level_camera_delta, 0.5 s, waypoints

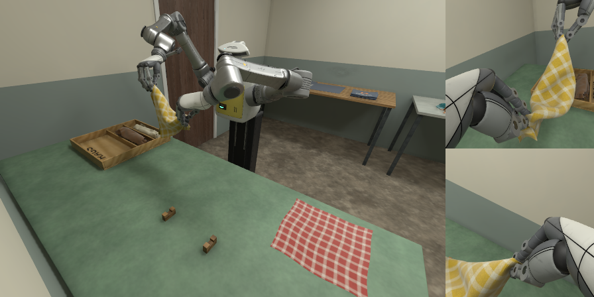R -290 205 854, 6 93 -36, -53 -27 -80, 0, tips 18 47 134, 26 57 137, 5 50 134, -12 52 131. L -127 280 711, -22 87 44, 97 17 15, 0, tips 19 -50 131, 26 -61 137, 6 -49 132, -12 -51 132. Base. Camera 1410, 1 50 87, 100 -3 0

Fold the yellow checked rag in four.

R517460488509504522500t504530485i494477489m501493496 L491544516520480505500t502479489i495522491m500502499
